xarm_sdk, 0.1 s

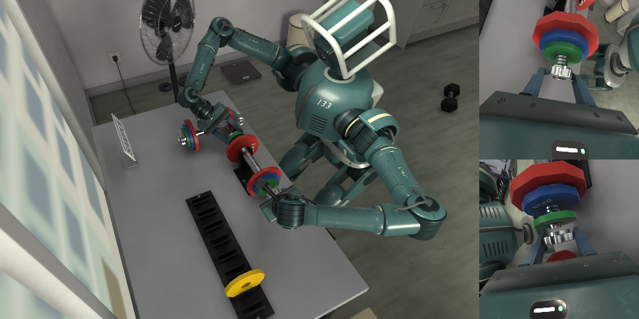R 385 -69 927, -56 49 -67, 77 0 -64, 54. L 385 229 933, -26 -65 -72, -94 0 34, 54. Base. Camera 723 669 1732, -29 -59 -75, -90 44 1
right.set_servo_cartesian([385.1, -68.8, 927.0, -136.2, -22.1, 70.3])
right.set_gripper_position(417)
left.set_servo_cartesian([385.3, 228.7, 932.9, 154.8, -37.8, -73.9])
left.set_gripper_position(417)
base.move(0.0, 0.0, 0.0)

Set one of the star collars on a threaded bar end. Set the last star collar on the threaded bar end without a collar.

right.set_servo_cartesian([385.2, -65.9, 927.5, -141.4, -23.7, 72.3])
right.set_gripper_position(277)
left.set_servo_cartesian([385.7, 231.5, 933.0, 154.8, -37.7, -74.1])
left.set_gripper_position(277)
